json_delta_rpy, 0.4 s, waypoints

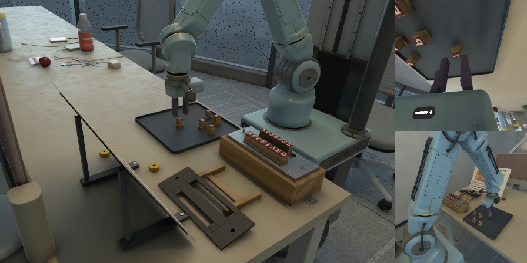R 472 -77 808, 0 1 -100, 100 -1 0, 23. Camera 930 608 1211, -54 -69 -49, -80 59 5

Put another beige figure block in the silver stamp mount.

{"arm": {"position": {"x": -3.0, "y": 0.6, "z": -27.4}, "rotation": {"roll": -0.1, "pitch": 0.5, "yaw": 0.0}}}
